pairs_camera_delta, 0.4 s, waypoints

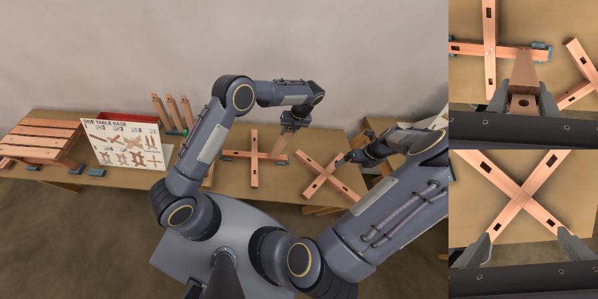R 585 79 698, 0 51 86, 100 7 -5, 100. L 300 -80 713, 0 51 86, 100 8 -5, 38. Base. Camera 856, 0 -51 -86

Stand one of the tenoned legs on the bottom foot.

R: position x=+0 y=+0 z=+0 rotation rx=+0.0 ry=+0.0 rz=+0.0 | L: position x=+0 y=+1 z=+0 rotation rx=+0.0 ry=+0.0 rz=+0.0 grip=+22 | base forward=+0 left=+0 turn_left=+0.0
